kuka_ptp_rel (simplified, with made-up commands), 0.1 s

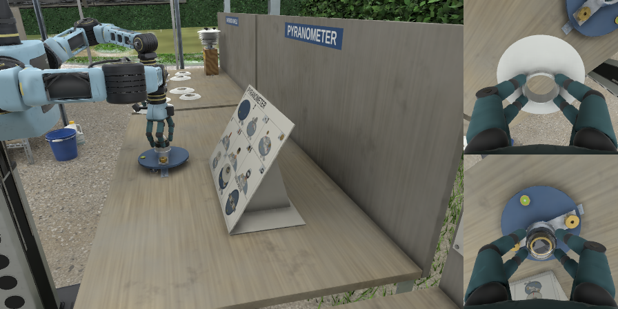R joints 90 14 -97 94 -90 83 -160, 426 16 88, -1 0 -100, 50 87 -1, 42, tips 19 -29 131, 19 29 131, -19 29 131, -19 -29 131. L joints 122 60 -119 117 -77 82 -87, 423 241 166, 0 0 -100, -76 -65 0, 40, tips 20 28 130, 19 -28 131, -19 -28 131, -19 28 131. Torso joints 723. Base. Camera 369 -1072 498, 25 88 -41, 96 -28 -3

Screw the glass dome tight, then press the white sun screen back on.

R: PTP_REL {A1 -0.01, A2 0.01, A3 0.02, A4 0.00, A5 0.01, A6 0.00, A7 3.01}
R: GRIP(33.4)
R: SET_thumb({thumb_x 0.8, thumb_y 1.1, thumb_z 0.0})
L: GRIP(25.0)
L: SET_index({index_x 0.0, index_y 0.0, index_z 1.0})
L: SET_middle({middle_x 0.0, middle_y 0.0, middle_z 1.0})
L: SET_ring({ring_x 0.0, ring_y 0.0, ring_z 1.0})
